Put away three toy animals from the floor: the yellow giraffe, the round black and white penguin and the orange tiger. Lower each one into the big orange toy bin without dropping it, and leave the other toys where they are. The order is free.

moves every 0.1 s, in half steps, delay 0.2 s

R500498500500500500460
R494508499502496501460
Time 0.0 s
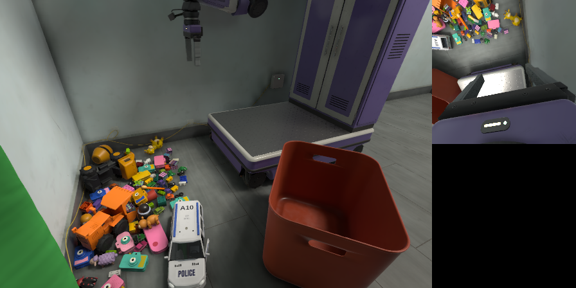C531 R475547509500600500461500592110e546486556

R486526498501492503460
R470548497502484505465
R454568499504476506500
R441578499506470507500
R430580499505468509500e444512496
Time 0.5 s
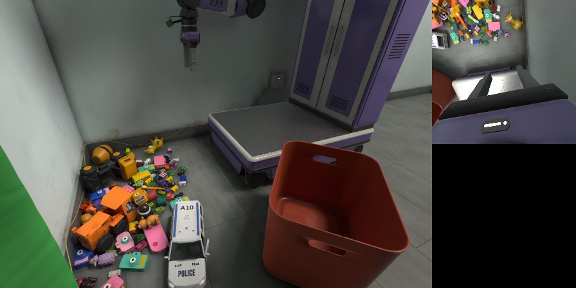C531 R469558509497600502451497587050e541487556

R425580501506468511500e441510495
R422578502506468511500
R418574502506468511500
R414570505506468511500
R412566506505468509500
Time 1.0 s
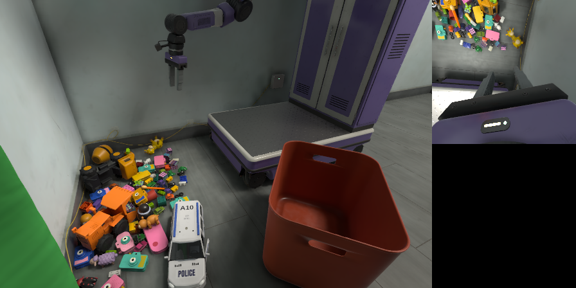C531 R448580509488599505428488568050e524491552

R409564507505468509500
R411560507506468511500e427502477
R413556506506470511500
R425544505505476509500
R446530504501482507500
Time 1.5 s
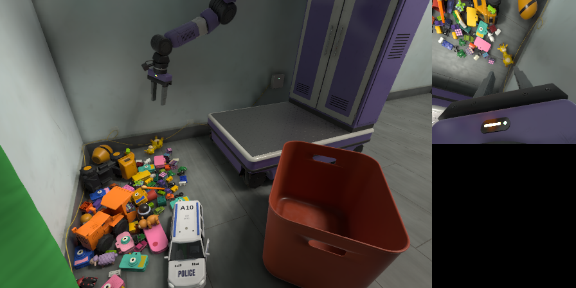C531 R424598511479598505412479543050e504493545

R468516503500490504500
R486504502501496503500
hold
hold
hold
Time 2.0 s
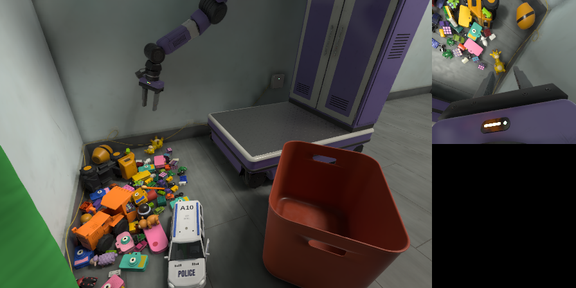C531 R416603511476597504409476534050e497493542

hold
hold
R502496501
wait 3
R500502500
R500510500e500510500
R500520500e499524502
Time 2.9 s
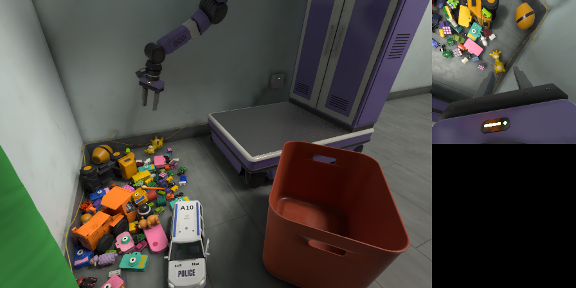C531 R416603511476597504409476534050e497493542

R500532500e501536503
R500542500e500542500
R500550500e498546495
R501546498e500544496
R501540498e501542498
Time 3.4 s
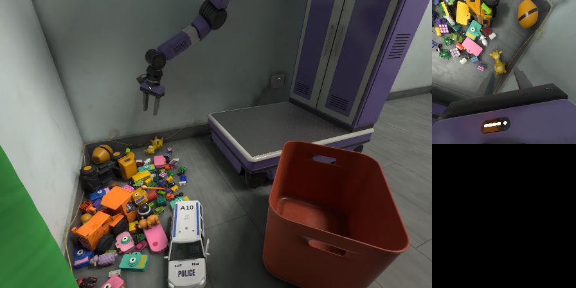C531 R416612512476597504409476534050e497502541

R500538500e500540500
R500538500e500540500
R500538500e500540500
R500540500e500540500
R500536500e499540502
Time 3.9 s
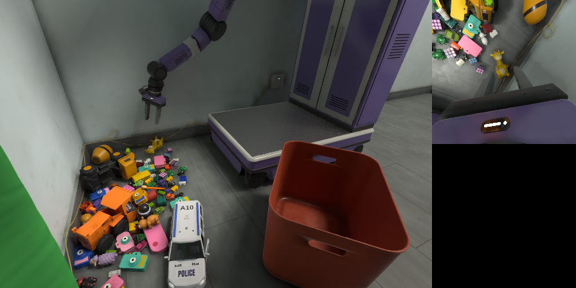C531 R416624511476597504409476534050e497514541

R500534500e501540503
R500538500e500542500
R500540500e500542500
R500540500e500542500
R500540500e500542500
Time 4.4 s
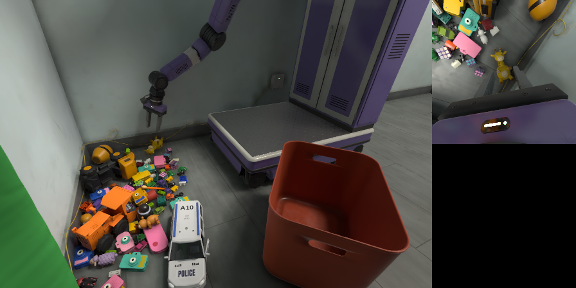C531 R416636511476597504409476534050e497525541

R500538500e500542500
R500534500e501540503
R500526500e504538506
R500516500e502526505
hold
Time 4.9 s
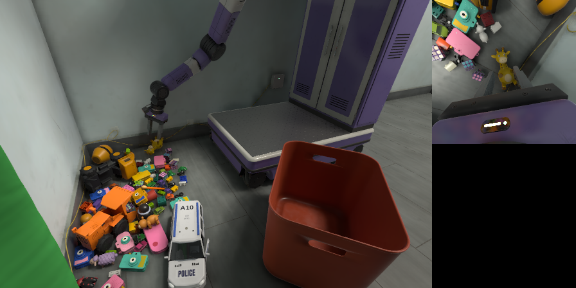C531 R416647511476597504409476534050e497536542

hold
hold
hold
R500502500
R497516501
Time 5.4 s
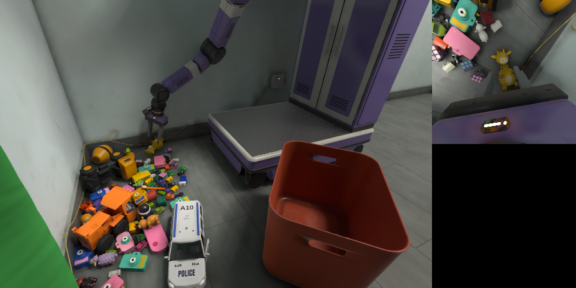C531 R416648511476597504409476534050e497538542

R493532501
R489548499
R487556500500498500500
R488552503
R490544502
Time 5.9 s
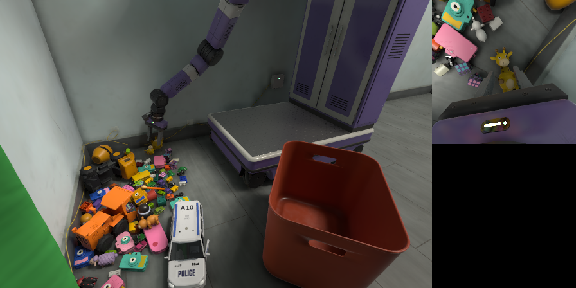C531 R414658512476597504409476534050e492539535

R490536502
R491528500
R496514500
hold
hold
